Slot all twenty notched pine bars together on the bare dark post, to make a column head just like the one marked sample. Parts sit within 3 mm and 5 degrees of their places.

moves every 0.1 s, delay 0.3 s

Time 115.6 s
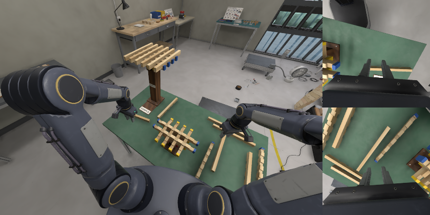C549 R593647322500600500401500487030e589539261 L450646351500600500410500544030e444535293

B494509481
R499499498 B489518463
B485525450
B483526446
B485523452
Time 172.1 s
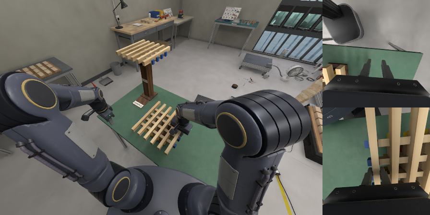C549 R528653329500600501419500558030e539537275 L421643344500600500418500558030e434535284

hold
R500488499
R503477498
R517475490
R533480482
R541489477
R544496475499500500500
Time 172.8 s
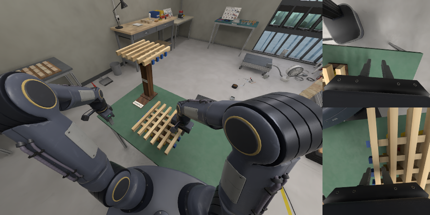C549 R529647328500600501419500558030e541535272 L421643344500600500418500558030e434535284

R545499475
R545500475
R537501479
R530501483
R517500490
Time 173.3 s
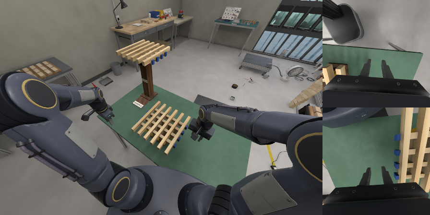C549 R551643316500600500419500558030e558531260 L421643344500600500418500558030e434535285

hold
hold
hold
hold
hold
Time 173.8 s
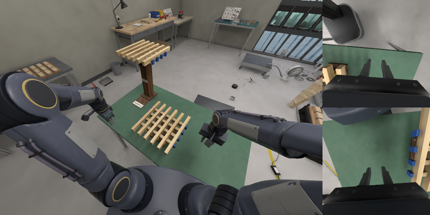C549 R561643311500600500419500558030e567531253 L421643344500600500418500558030e434535285

hold
hold
hold
hold
hold
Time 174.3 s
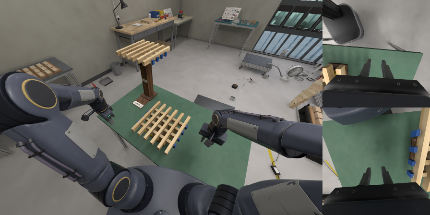C549 R561643311500600500419500558030e567531253 L421643344500600500418500558030e434535285

hold
hold
hold
